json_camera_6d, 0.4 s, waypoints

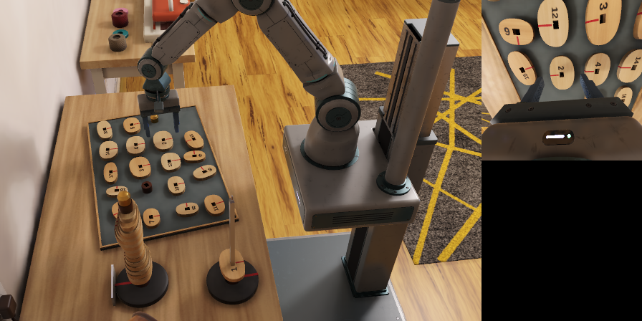R -230 -90 1514, 0 74 67, -97 17 -19, 73. Base. Camera 1014, 1 -74 -67
{"arm": {"position": [-0.230, -0.090, 1.514], "rotation": [0.258, 0.647, -0.717, -0.966, 0.169, -0.195], "gripper": 0.073}, "base": [0.000, 0.000, 0.000]}

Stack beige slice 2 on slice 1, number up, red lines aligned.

{"arm": {"position": [-0.232, -0.063, 1.538], "rotation": [0.258, 0.648, -0.717, -0.966, 0.169, -0.195], "gripper": 0.073}, "base": [0.000, 0.000, 0.000]}
